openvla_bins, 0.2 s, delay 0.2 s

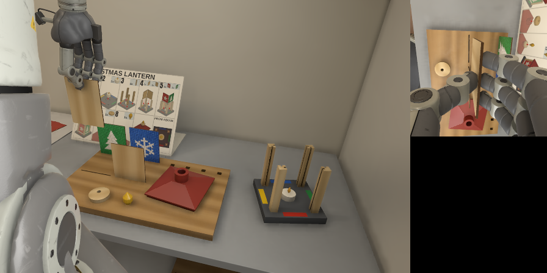R -327 -150 717, -16 80 58, 25 -54 81, 0, tips 0 -11 176, 30 10 178, 0 9 178, -30 8 178. Camera 537, 5 -88 -46

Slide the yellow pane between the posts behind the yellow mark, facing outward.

152 108 113 128 110 116 0 128 128 128 128 128 128 128 128 128 128 128 128
